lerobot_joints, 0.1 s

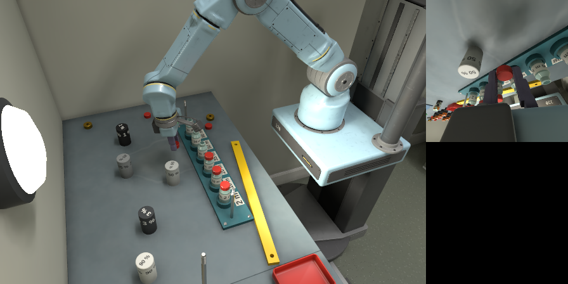R joints -1 43 -6 101 -2 50 1, 563 -18 96, -10 6 -99, -44 -90 -1, 25. Torso joints 501. Camera 710 698 736, -27 -71 -65, -94 35 0
{"j1.pos": -1.3, "j2.pos": 42.6, "j3.pos": -6.5, "j4.pos": 101.5, "j5.pos": -2.3, "j6.pos": 49.8, "j7.pos": 1.2, "grip.pos": 34, "t1.pos": 501.5}

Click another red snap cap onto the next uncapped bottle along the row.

{"j1.pos": -1.4, "j2.pos": 36.3, "j3.pos": -4.1, "j4.pos": 111.0, "j5.pos": -6.8, "j6.pos": 46.7, "j7.pos": -6.7, "grip.pos": 21, "t1.pos": 501.4}
